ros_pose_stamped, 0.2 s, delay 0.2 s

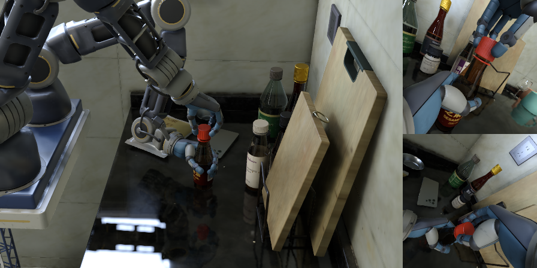R 630 15 172, 0 0 -100, 92 39 0, 23, tips 13 21 104, 20 55 105, 4 58 105, -10 50 102. L 638 -14 73, 31 -93 -19, -95 -31 -2, 13, tips 13 -26 102, 18 -55 104, 4 -47 104, -10 -54 101. Camera 654 -1010 807, -2 84 -54, 100 3 1
right_pose: {position: {x: 0.6303, y: 0.0154, z: 0.1720}, orientation: {x: -0.553, y: -0.833, z: 0.001, w: 0.002}}
right_gripper: {position: 0.0233}
right_thumb: {thumb_x: 0.0131, thumb_y: 0.0206, thumb_z: 0.1043}
right_index: {index_x: 0.0201, index_y: 0.0554, index_z: 0.1055}
right_middle: {middle_x: 0.0036, middle_y: 0.0578, middle_z: 0.1052}
right_ring: {ring_x: -0.0102, ring_y: 0.0497, ring_z: 0.1024}
left_pose: {position: {x: 0.6382, y: -0.0143, z: 0.0734}, orientation: {x: 0.622, y: -0.458, z: 0.517, w: 0.369}}
left_gripper: {position: 0.0130}
left_thumb: {thumb_x: 0.0130, thumb_y: -0.0258, thumb_z: 0.1025}
left_index: {index_x: 0.0177, index_y: -0.0554, index_z: 0.1035}
left_middle: {middle_x: 0.0039, middle_y: -0.0474, middle_z: 0.1036}
left_ring: {ring_x: -0.0100, ring_y: -0.0542, ring_z: 0.1007}

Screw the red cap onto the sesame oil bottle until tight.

right_pose: {position: {x: 0.6322, y: 0.0154, z: 0.1710}, orientation: {x: -0.810, y: -0.587, z: 0.000, w: 0.003}}
right_gripper: {position: 0.0086}
right_thumb: {thumb_x: 0.0185, thumb_y: 0.0556, thumb_z: 0.0882}
right_index: {index_x: 0.0168, index_y: 0.0331, index_z: 0.0964}
right_middle: {middle_x: 0.0037, middle_y: 0.0446, middle_z: 0.1001}
right_ring: {ring_x: -0.0102, ring_y: 0.0497, ring_z: 0.1025}
left_pose: {position: {x: 0.6384, y: -0.0144, z: 0.0735}, orientation: {x: 0.623, y: -0.458, z: 0.516, w: 0.368}}
left_gripper: {position: 0.0000}
left_thumb: {thumb_x: 0.0153, thumb_y: -0.0526, thumb_z: 0.0916}
left_index: {index_x: 0.0169, index_y: -0.0462, index_z: 0.1011}
left_middle: {middle_x: 0.0041, middle_y: -0.0397, middle_z: 0.1004}
left_ring: {ring_x: -0.0091, ring_y: -0.0476, ring_z: 0.0982}
